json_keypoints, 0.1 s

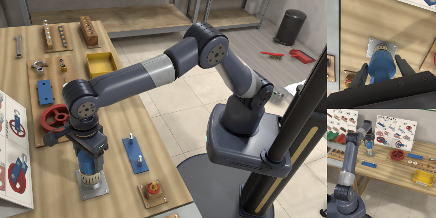R 517 408 911, 0 0 -100, 90 -44 0, 68. Base. Camera 292 831 1543, 7 -74 -67, -98 -19 10
{"arm": {"points": [516.9, 407.6, 1030.7, 477.4, 427.0, 910.7, 556.8, 388.2, 910.8]}, "base": [0.0, 0.0, 0.000]}

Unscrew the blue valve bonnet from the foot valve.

{"arm": {"points": [517.2, 407.4, 1030.7, 490.2, 427.3, 910.7, 544.4, 387.2, 910.8]}, "base": [0.1, 0.1, 0.000]}
